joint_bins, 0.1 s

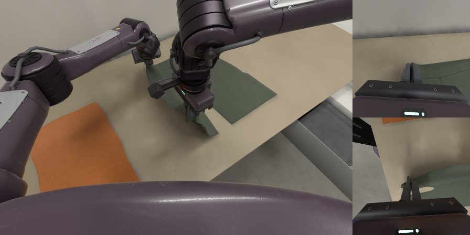R joints 121 21 -108 118 -71 22 66, 376 -37 420, 1 -1 -100, 85 52 0, 4. L joints 76 14 -88 51 -52 -41 134, 745 143 289, 60 23 -77, 36 -93 0, 6. Torso joints 817. Base. Head 0 60. Camera 124 0 831, 49 0 -87, 0 -100 0

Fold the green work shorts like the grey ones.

133 129 125 128 131 132 127 0 129 128 128 128 127 128 128 15 128 128 128 128 128 128
